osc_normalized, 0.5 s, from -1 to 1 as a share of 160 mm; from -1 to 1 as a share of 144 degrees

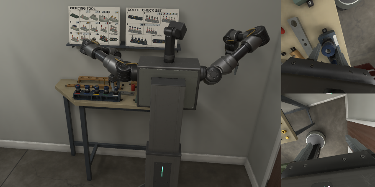R 453 -443 289, 0 0 -100, 0 -100 0, 110. L 456 398 106, 0 0 -100, -82 57 0, 47. Base. Camera -1379 35 1032, 88 8 -46, 10 -100 1

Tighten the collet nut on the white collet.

[0.000, 0.000, 0.000, 0.000, 0.000, 0.000, -1.00, -0.001, 0.000, 0.004, 0.000, -0.001, 0.422, 0.14, 0.000, 0.000, 0.000]
